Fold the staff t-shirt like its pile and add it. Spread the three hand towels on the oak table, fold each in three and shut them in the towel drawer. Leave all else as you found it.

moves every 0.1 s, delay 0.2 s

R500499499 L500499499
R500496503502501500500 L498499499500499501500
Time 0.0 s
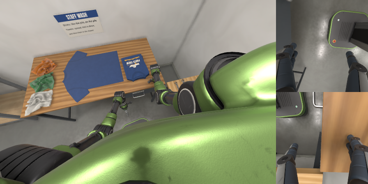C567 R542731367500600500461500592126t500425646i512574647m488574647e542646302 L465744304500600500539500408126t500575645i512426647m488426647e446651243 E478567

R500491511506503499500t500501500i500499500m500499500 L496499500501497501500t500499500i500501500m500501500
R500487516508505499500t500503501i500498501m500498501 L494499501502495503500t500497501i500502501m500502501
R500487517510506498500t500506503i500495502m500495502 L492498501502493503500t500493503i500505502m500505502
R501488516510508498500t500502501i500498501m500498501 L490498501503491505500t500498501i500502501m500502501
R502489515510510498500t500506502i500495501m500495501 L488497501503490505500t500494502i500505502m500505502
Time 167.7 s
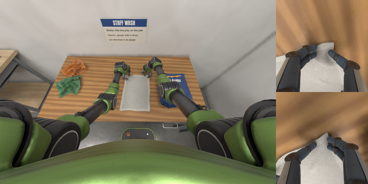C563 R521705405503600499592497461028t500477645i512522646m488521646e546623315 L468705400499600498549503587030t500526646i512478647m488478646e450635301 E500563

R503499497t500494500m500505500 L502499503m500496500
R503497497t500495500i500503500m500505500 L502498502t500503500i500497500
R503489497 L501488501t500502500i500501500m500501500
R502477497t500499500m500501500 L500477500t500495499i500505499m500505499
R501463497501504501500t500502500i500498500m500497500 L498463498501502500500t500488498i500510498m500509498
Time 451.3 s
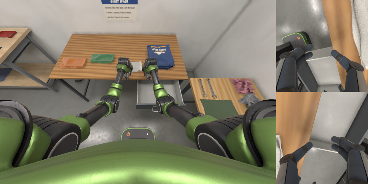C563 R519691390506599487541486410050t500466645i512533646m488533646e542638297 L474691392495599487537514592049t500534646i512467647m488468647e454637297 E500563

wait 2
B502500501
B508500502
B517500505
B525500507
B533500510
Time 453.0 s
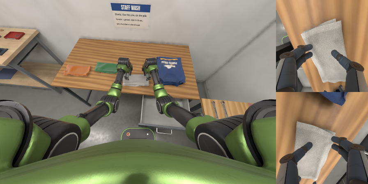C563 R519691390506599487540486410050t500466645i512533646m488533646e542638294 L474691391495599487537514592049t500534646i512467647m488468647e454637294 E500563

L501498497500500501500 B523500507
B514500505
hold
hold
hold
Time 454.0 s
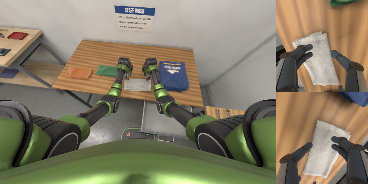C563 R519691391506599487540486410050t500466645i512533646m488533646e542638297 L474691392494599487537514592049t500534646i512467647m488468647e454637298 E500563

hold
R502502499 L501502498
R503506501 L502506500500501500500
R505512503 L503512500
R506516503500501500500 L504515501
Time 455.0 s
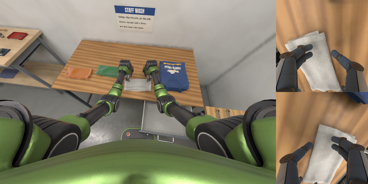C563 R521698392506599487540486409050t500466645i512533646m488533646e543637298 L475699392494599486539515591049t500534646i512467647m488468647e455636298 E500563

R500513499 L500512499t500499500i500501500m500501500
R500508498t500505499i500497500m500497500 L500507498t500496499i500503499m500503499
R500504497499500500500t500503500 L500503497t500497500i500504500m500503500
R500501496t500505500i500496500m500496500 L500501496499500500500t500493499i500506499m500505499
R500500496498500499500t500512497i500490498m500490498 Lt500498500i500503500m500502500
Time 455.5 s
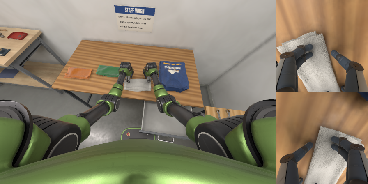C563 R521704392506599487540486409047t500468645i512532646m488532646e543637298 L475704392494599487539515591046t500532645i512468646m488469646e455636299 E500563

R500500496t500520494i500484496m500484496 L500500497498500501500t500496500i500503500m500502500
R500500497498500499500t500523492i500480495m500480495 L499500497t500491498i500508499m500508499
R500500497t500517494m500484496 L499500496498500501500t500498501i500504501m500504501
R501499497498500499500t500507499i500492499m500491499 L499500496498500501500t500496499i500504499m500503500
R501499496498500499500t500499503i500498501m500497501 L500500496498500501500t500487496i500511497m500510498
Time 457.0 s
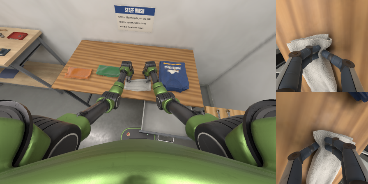C563 R522705388511596476539474412010t500487643i512514646m488514645e541634302 L475705389489597476539526589003t500508641i512488644m488487645e456633302 E500563

Ri500498500m500497500 Lm500503499
Rt500506498i500494498m500494498 Lt500496499i500504499m500505498
Rt500509496i500492497m500492497 Lt500494498i500506499m500506498
Rt500514493i500488495m500488495 Lt500489495i500510497m500511496
Rt500516492i500487494m500485494 Lt500486493i500513495m500513495
Rt500518491i500485494m500484493 Lt500483491i500515494m500516494
Rm500484493 Lt500482490i500516493m500516493
hold
Rm500483493
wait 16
R500499499501500501500 L499500499501500499500
R500499499502500501500 L499499499502500498500
R501497498504500502500 L499497498504500497500
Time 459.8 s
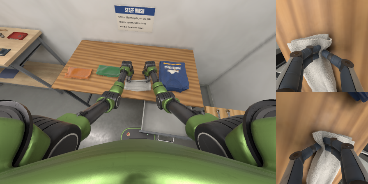C563 R522705389511596475538473412003t500491643i512510645m488512645e541634303 L475704389489596476538527588002t500508642i512489645m488489645e456633303 E500563

R501495498505500503500i500485494 L499496497505500497500
R501492498507499504500 L499493497506499496500
R501490497507499505500t500518490 L498490496507499496500
R502488497508499505500t500519490 L498488495508499495500
R502487496508499505500 L499486495508500495500
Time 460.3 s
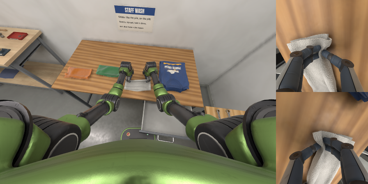C563 R522703388508598480539479411003t500490643i512509645m488511645e543637299 L475703388492598480539521590001t500508642i512489645m488489645e455636299 E500563

R502485496508499504500 L499485495508500495500
R501484495508499504500 L499484494508500496500
R501482494507499503500 L498482492507500497500
R501480492506500502500 L499480491506500499500
R501478491505500501500 L499479490505500500500
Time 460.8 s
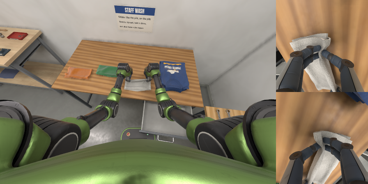C563 R522698387502600491542491410003t500490643i512509645m488511645e545642291 L474698387499600491539508592001t500508642i512490645m488489645e452642290 E500563

R500479489504500500500 L500479489504500500500
R500481490503500500500 L500481490503500500500
R500485491503500500500 L500485492503500500500
hold
hold
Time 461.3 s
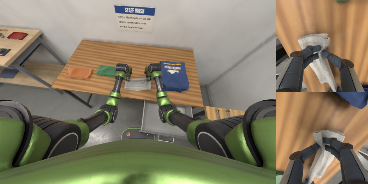C563 R522690384500600499542499409003t500490643i512509645m488511645e546645285 L474690383500600499539501592001t500508642i512490645m488489645e451645283 E500563

hold
R500499499 L500499499
hold
hold
R500496497 L499496496
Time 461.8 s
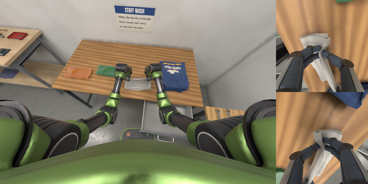C563 R522688383500600500542500409003t500490643i512509645m488511645e547646283 L474688383500600500539500592001t500508642i512490645m488489645e451646282 E500563

R500494494 L499494494
R500490491501499500500 L500490491501500500500
R500487488502499500500 L500486488502501500500
R501483486502499500500 L500483486502501500500
R501481485502499500500 L500482485502501500500
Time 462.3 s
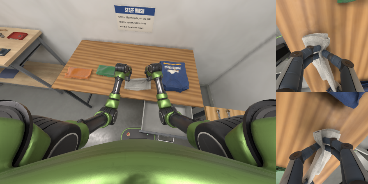C563 R522686382500600500542500409003t500490643i512509645m488511645e547646282 L474686381500600501539499592001t500508642i512490645m488489645e451646281 E500563

R501481485502499500500 L500482485502501500500
R500481485502499500500 L500481485502501500500
R500481485502500500500 L499481485502500500500
R500481485502500500500m500484493 L499481485502500500500
R500481485502500500500 L500481485502500500500
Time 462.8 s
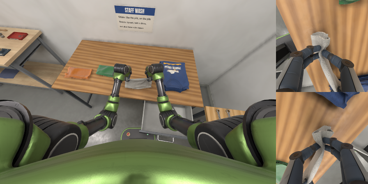C563 R522678376500600504544503410003t500490643i512509645m488511645e547648277 L475679375500600504541496591001t500508642i512490645m488489645e450648276 E500563

R501482486502500500500 L500482486502500500500
R501485489 L500485489
R500488491501500500500 L500488491501500500500
hold
hold
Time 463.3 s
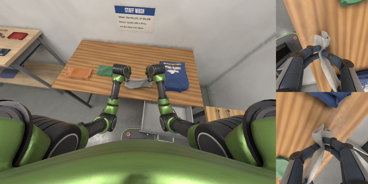C563 R523671371500600507543506410003t500490643i512509645m488511645e548650274 L475672370500600507541494591001t500508642i512490645m488489645e450650272 E500563

hold
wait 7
R500499493 L499499492
R500499485500499500500 L499499485500501500500
R500499474500498500500 L499499474500502500500
R500499465500497500500 L499499465501503500500
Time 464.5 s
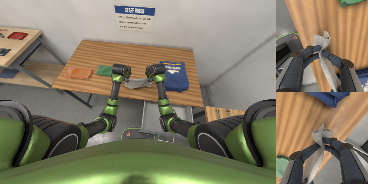C563 R522670370500600507544506410003t500490643i512509645m488511645e548650273 L475670369500600507541494591001t500508642i512490645m488489645e450650271 E500563

R499499457501496500500 L499499457501504500500
R499499452500496500500 L498499453500504500500
R499499450500495499500 L498499451500504500500
R499500450500495499500 L498500450499505500500
R499501450500495500500 L498501450499505501500
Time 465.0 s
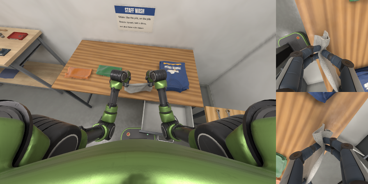C563 R522670356500600507547507412003t500490643i512509645m488511645e550653261 L474670355500600508544493589001t500508642i512490645m488489645e447653259 E500563

R499502450499496500500 L498502450499505501500
R499505450499495500500 L498505450499505500500
R499509451499495500500 L498509451499505500500
R499512454499495500500 L498512454499505500500
R498513458499496500500 L498513458499505500500
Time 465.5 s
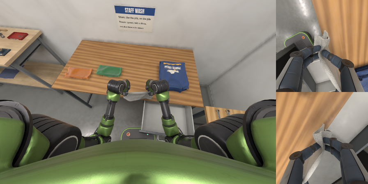C563 R522671338500600507552506415003t500490643i512509645m488511645e555654243 L474671337500600507550494587001t500508642i512490645m488490645e443654241 E500563

R499511466499496500500 L498512465
R499509474 L499510474499503500500
R500506484499498500500 L499506484
hold
hold
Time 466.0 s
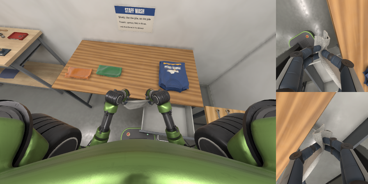C563 R522676320500600506558505419003t500490643i512509645m488510645e562652228 L474676319500600506555495583001t500508642i512490645m488490645e436651225 E500563

hold
hold
hold
hold
B496497499
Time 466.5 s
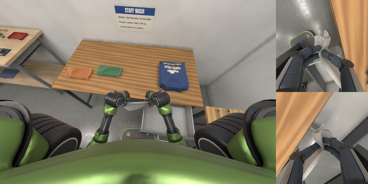C563 R521676318500600505559504419003t500490643i512509645m488510645e563651226 L474677317500600505556495583001t500508642i512490645m488490645e436651223 E500563

B489491497
B481484494
B473477492
B465471490
B458466488
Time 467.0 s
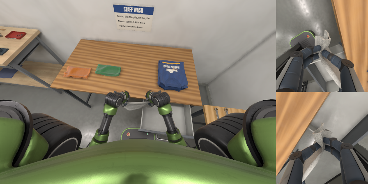C563 R522677317500600505559504419003t500490643i512509645m488510645e565651224 L474677316501600505556496583001t500508642i512490645m488490645e437651221 E500563

B454462487
B451459486
B449458485
B448458485
B449458486
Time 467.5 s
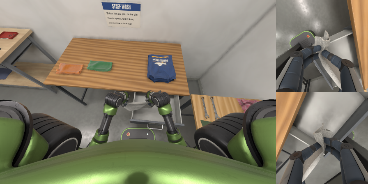C563 R522676318500600505559504419003t500490643i512509645m488510645e563651226 L474677317500600505556495583001t500508642i512490645m488490645e436651223 E500563

B451459486
B455462487
B460467488
B466472490
B472477492
